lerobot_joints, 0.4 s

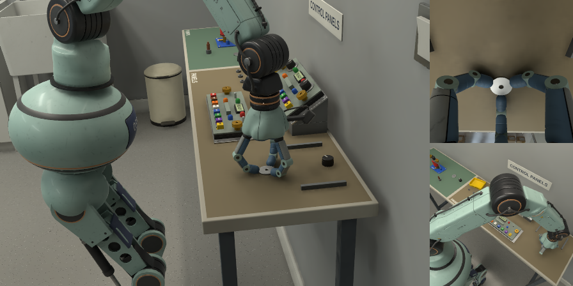R joints 44 45 90 7 41 69, 382 -395 0, 0 -1 -100, -47 -88 1, 31, tips 0 -23 133, 20 11 133, -21 12 133. Torso joints 289. Base. Camera 231 -1361 542, 4 90 -43, 99 -8 -7
{"j1.pos": 44.2, "j2.pos": 44.8, "j3.pos": 89.7, "j4.pos": 7.0, "j5.pos": 40.6, "j6.pos": 68.5, "grip.pos": 21, "thumb_x.pos": 0.0, "thumb_y.pos": -23.1, "thumb_z.pos": 132.6, "index_x.pos": 19.9, "index_y.pos": 11.4, "index_z.pos": 132.8, "middle_x.pos": -20.7, "middle_y.pos": 11.7, "middle_z.pos": 132.8, "t1.pos": 289.5, "forward.pos": 0.0, "left.pos": 0.0, "turn_left.pos": 0.0}

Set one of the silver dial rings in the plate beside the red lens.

{"j1.pos": 44.2, "j2.pos": 44.0, "j3.pos": 89.8, "j4.pos": 6.9, "j5.pos": 41.3, "j6.pos": 68.6, "grip.pos": 10, "thumb_x.pos": 0.0, "thumb_y.pos": -19.6, "thumb_z.pos": 130.5, "index_x.pos": 15.3, "index_y.pos": 8.8, "index_z.pos": 130.3, "middle_x.pos": -16.1, "middle_y.pos": 8.7, "middle_z.pos": 130.2, "t1.pos": 289.4, "forward.pos": -0.1, "left.pos": 0.0, "turn_left.pos": 0.0}
